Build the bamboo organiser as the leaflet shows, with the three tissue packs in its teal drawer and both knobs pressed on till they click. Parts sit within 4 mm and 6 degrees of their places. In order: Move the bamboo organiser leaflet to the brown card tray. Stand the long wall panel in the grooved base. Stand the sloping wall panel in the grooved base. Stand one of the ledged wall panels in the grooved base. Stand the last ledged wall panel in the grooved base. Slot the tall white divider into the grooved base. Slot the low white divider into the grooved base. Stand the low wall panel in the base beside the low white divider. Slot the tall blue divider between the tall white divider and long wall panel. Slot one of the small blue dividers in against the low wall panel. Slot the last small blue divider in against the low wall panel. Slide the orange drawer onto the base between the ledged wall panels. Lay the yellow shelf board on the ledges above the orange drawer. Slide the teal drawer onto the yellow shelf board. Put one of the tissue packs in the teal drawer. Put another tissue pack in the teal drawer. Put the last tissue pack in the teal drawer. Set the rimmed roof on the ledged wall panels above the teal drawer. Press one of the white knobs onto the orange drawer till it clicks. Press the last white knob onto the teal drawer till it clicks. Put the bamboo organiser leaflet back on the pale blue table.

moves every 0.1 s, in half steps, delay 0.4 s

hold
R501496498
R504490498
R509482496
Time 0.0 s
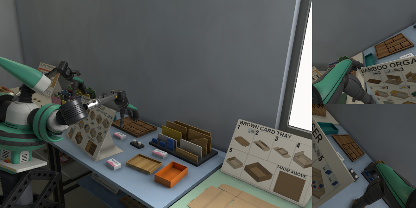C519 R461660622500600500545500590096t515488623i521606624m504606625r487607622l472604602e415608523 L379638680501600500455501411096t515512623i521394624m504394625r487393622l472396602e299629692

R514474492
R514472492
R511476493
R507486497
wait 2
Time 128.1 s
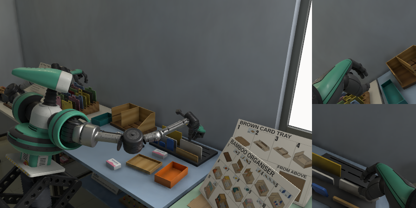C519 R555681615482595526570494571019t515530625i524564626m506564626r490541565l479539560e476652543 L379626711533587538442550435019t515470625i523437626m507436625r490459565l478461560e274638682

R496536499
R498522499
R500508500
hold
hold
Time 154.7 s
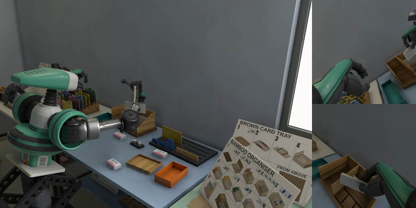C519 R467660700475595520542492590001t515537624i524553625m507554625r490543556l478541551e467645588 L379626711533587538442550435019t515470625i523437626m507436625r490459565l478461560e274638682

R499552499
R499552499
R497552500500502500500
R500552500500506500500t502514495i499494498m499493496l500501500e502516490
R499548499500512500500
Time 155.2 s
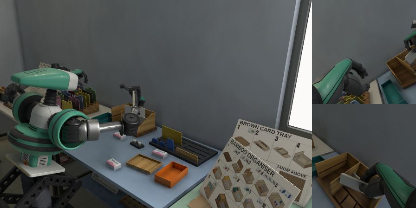C519 R466669701478595522544490589001t515537624i524553625m507554625r490543556l478541551e468649586 L379627711533587538442550435019t515470625i523437626m507436625r490459565l478461560e274638682

R499542499500518500500
R497532500500522500500
R497522500500526497500
R497512500499526496500
R497510500497526497500
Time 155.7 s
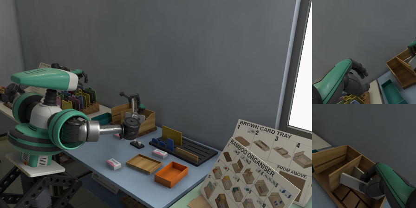C519 R466682701479595523549490587001t515537624i524554626m506554625r490543556l478542551e469654584 L379626711533587538442550435019t515470625i523437626m507436625r490459565l478461560e274638682

R497508500499524499500
R497510500499520499500
R499512499499514499500
R497514500499508499500
R499512501
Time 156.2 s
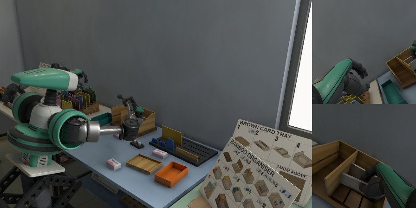C519 R466687701486595526567489574001t515537624i524554626m506554625r490543556l478542551e468656585 L379626711533587538442550435019t515470625i523437626m507436625r490459565l478461560e274638682

R500508500
hold
hold
hold
hold
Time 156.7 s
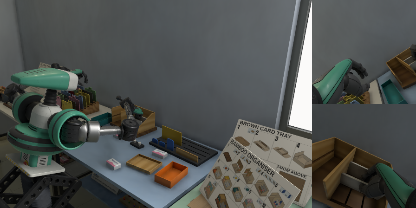C519 R466690701489596527573489568001t515537624i524554626m506554625r490543556l478542551e467658587 L379627711533587538442550435019t515470625i523437626m507436625r490459565l478461560e274638682

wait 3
R500498500501500501500
R500500500503498503500
R499502499503496503500t501514495i498493497m500494497
R500504497
R501504499501498501500
R500504500
R500506500
R499508499501500501500
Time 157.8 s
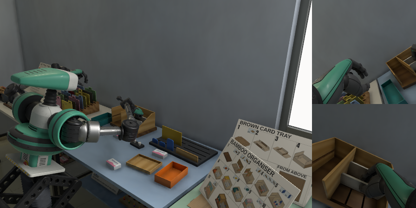C519 R466690701487595528572489569001t515537624i524554626m506554625r490543556l478542551e467658586 L379627711533587538442550435019t515470625i523437626m507436625r490459565l478461560e274638682

R500510497503500503500
R500500500500500500500
hold
hold
hold
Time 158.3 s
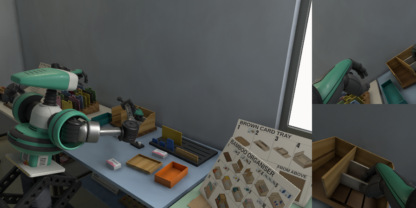C519 R466692701486595529571489569001t515537624i524553625m507554625r490543556l478542551e467659585 L379626711533587538442550435019t515470625i523437626m507436625r490459565l478461560e274638682

hold
hold
R497498500
R497494500
R500492500
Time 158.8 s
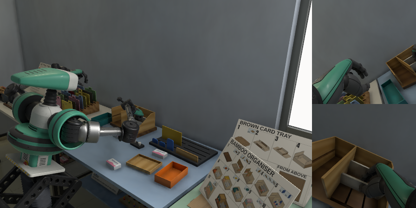C519 R466692701486595529571489569001t515537624i524554625m507554625r490543556l478542551e467659585 L379627711533587538442550435019t515470625i523437626m507436625r490459565l478461560e274638682

R500492500501500499500
R500494500
hold
hold
hold
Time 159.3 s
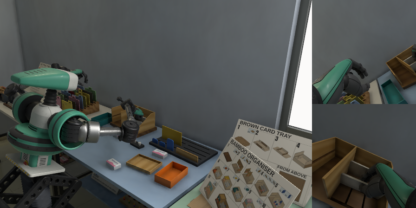C519 R466691701486595529571489569001t515537624i524554625m507554625r490543556l478542551e467659585 L379626711533587538442550435019t515470625i523437626m507436625r490459565l478461560e274638682

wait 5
R500500500500502500500
R501502499
R501504499499502501500
R501504499497502503500
R500504500
R500504500500500503500
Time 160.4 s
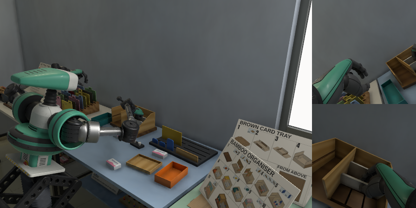C519 R466690701487595529572489569001t515537624i524554625m507554625r490543556l478542551e467659585 L379626711533587538442550435019t515470625i523437626m507436625r490459565l478461560e274638682

R501508499
R501512499500500503500
R500500500500500500500
hold
hold
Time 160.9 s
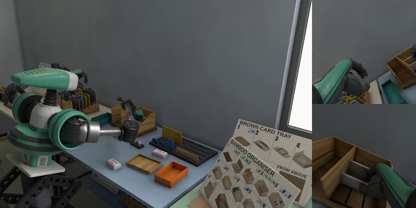C519 R466692701486595528573491568001t515537624i524554625m507554625r490543556l478542551e467659586 L379626711533587538442550435019t515470625i523437626m507436625r490459565l478461560e274638682

hold
hold
hold
R500496500499500501500
R500492500
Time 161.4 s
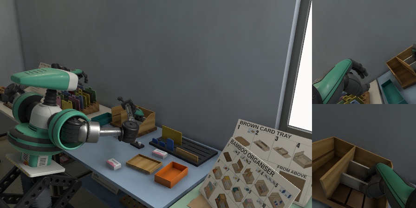C519 R466692701485595529573491568001t515538624i524554625m507554625r490543556l478542551e467660585 L379627711533587538442550435019t515470625i523437626m507436625r490459565l478461560e274638682

R499492501496500501500
R499494501494498500500
hold
R500498500
hold
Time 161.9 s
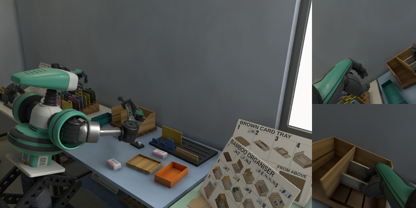C519 R466691701485595528573492568001t515538624i524554625m507554625r490543556l478542551e467659586 L379627711533587538442550435019t515470625i523437626m507436625r490459565l478461560e274638682

hold
hold
hold
Rt502515494i498494498
hold
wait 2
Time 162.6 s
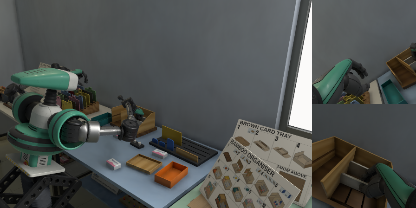C519 R466691701484595525572493569001t515538624i524554625m507554625r490543556l478542551e466658587 L379626711533587538442550435019t515470625i523437626m507436625r490459565l478461560e274638682

R500498500500502497500
R500500500
R499502499
R499504499
R501504499
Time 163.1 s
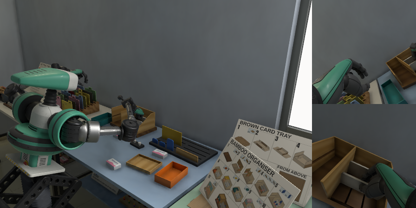C519 R466691701485595525572493569001t516538624i523554626m507554625r490543556l478542551e466658587 L379626711533587538442550435019t515470625i523437626m507436625r490459565l478461560e274638682

R500506500
R500508497
R500510497501500501500
R500514497503500503500t501514495i499492497
R500498500500500500500
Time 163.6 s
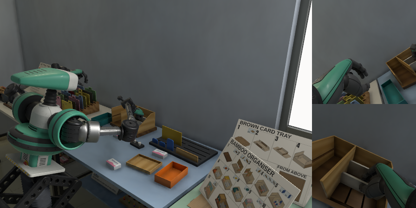C519 R466691701486596526573493568001t516538624i523554626m507554625r490543556l478542551e466659587 L379626711533587538442550435019t515470625i523437626m507436625r490459565l478461560e274638682

hold
R501498501
hold
R499498499501500501500
hold
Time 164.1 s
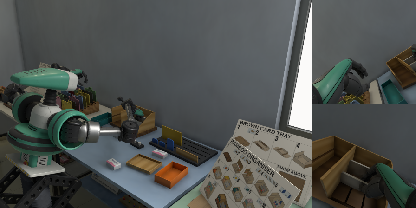C519 R466692701485595526573492568001t516538624i524554626m507554625r490543556l478542551e466660586 L379627710533587538442550435019t515470625i523437626m507436625r490459565l478461560e274638682

R501498499
R501494499
R499492499
R499492499500498497500
R499494499499498496500
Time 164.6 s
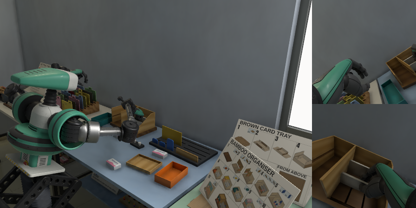C519 R466692701485595527573492568001t516538624i524554626m507554625r490543556l478542551e466660586 L379626711533587538442550435019t515470625i523437626m507436625r490459565l478461560e274638682

hold
hold
hold
hold
Rt500513496m498493497
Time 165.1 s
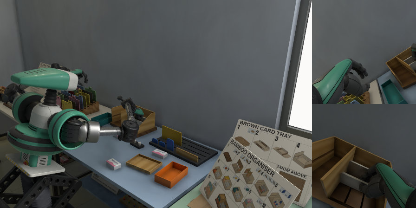C519 R466690701486596526572491569001t516538624i524554626m507554625r490543556l478542551e467659586 L379626711533587538442550435019t515470625i523437626m507436625r490459565l478461560e274638682

hold
hold
hold
R499500501500500497500
hold
R497500503500500497500
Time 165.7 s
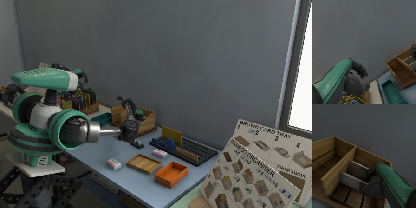C519 R466691701486596526572491569001t515538624i524554626m506554626r490543556l478542551e467659586 L379626711533587538442550435019t515470625i523437626m507436625r490459565l478461560e274638682

R497500500499500499500
R497502500499500499500
R500504500
R500506500
R500506500
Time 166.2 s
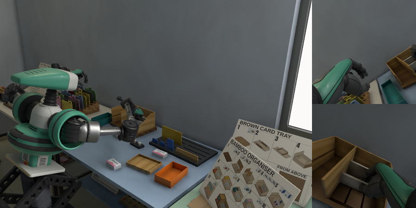C519 R466691701488596526572490569001t515538624i524554626m505554626r490543556l478542551e466659587 L379626711533587538442550435019t515470625i523437626m507436625r490459565l478461560e274638682

R500506497501500501500
R501508499
R503510497503500503500
R501510499
R501508499
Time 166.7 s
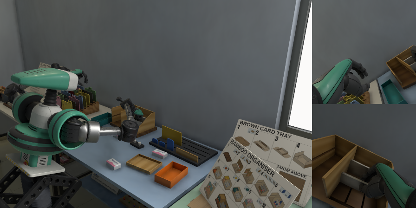C519 R466692701488596525572490569001t515538624i524554626m505554626r490543556l478542551e466659587 L379626711533587538442550435019t515470625i523437626m507436625r490459565l478461560e274638682

R500504500503500500500
hold
R499500499500500500500
hold
hold
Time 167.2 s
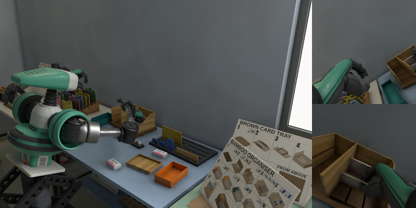C519 R466695701487595527572491569001t515538624i524554626m505554626r490543556l478542551e466661586 L379626711533587538442550435019t515470625i523437626m507436625r490459565l478461560e274638682

Rt500511496i498493498m500494497
Rt500505499i499497499m500497499
Rt500499500i500501500m500501500
Rt500499500
Rt500499500i500502500m500502500
Rt500498500i500502500m500502500
R500500500t500496500i500505500m500505500
